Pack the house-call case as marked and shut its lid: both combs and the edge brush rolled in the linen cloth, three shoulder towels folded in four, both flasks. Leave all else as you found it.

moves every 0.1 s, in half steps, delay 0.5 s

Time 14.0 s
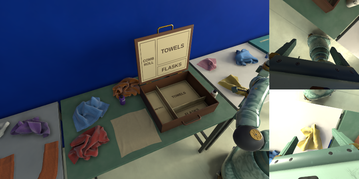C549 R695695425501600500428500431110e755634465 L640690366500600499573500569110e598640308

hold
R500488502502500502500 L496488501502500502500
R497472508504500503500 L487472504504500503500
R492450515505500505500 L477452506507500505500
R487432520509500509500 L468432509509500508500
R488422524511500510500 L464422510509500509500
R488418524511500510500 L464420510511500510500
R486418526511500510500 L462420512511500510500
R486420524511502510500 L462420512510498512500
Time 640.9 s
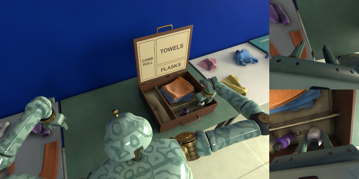C549 R599714398496600508593500537041e625648326 L394679343496600508599505487058e365652280

R500512498
R500514498
R500514500
R500508500
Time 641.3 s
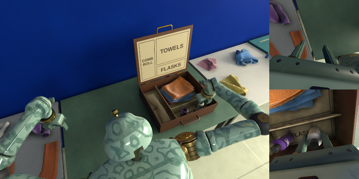C549 R599716398496600508593500537041e625648326 L394679343496600508599505487058e365652280

hold
R500500498
hold
hold
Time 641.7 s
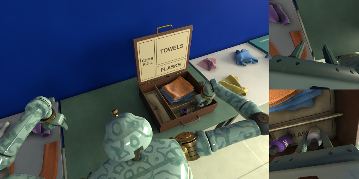C549 R599718398496600508593500537041e625649327 L394679343496600508599505487058e365652280

R500502498
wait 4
R500502500498500500523
R500500500
R500498500500500500500
R500498498
hold
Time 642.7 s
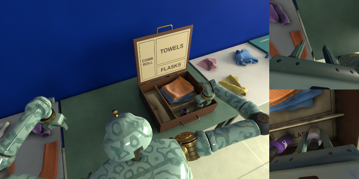C549 R599719398497600509593500537041e625649327 L394680343496600508599505487058e365652280

hold
R500484500e501502496 L502498500500502498500
R500466498e501500492 L502498502502506498500
R500450498 L503498507503508496500
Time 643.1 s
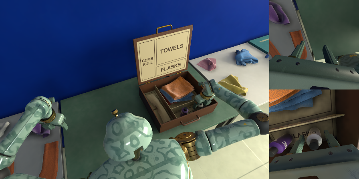C549 R599719398497600508593500537064e625649327 L394680344496600508599505487058e365652280

R502440498 L509496509503508494500
R500438498 L512494514503510494500
R500440498 L514494516503510494497
R501444496 L515492519503510494500
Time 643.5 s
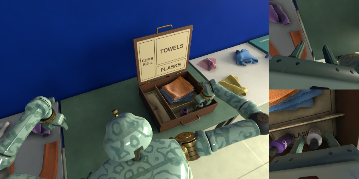C549 R599718398497600508593500537064e625649327 L395679344497600508599504486058e365652280

R501450496 L519490521503510494497
R503458496 L520490526507510493500
R503466496502500500500 L522490528512512490500
R501470496 L529486533516514486500
